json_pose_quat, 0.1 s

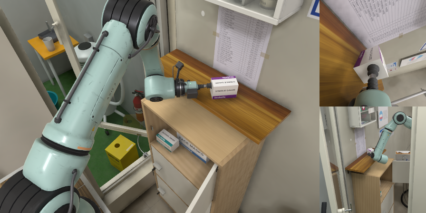R 877 37 404, 78 -62 -3, -8 -15 98, 40. Camera 337 -382 996, 41 57 -71, 76 -65 -8
{"arm": {"position": [0.877, 0.037, 0.404], "rotation": [0.598, 0.671, 0.256, 0.357], "gripper": 0.040}}

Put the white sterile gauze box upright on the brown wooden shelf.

{"arm": {"position": [0.870, 0.043, 0.405]}}
